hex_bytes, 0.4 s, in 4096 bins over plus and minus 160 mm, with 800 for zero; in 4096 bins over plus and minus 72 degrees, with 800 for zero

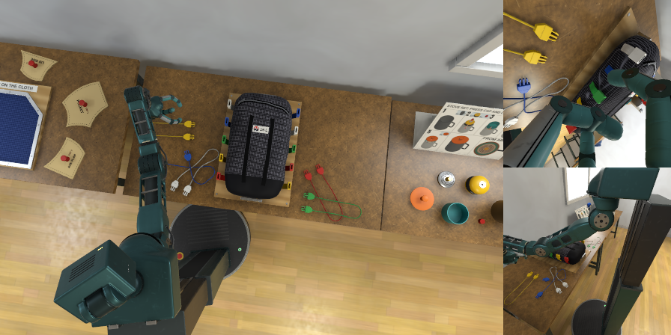R -343 1334 402, 64 77 2, 77 -64 2, 52, tips 0 29 106, 32 18 152, -32 18 152. Base. Camera 1524, -1 99 12, 100 1 0

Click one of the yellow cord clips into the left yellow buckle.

8056E1959800800800A5E800800800800800800800800800800800800
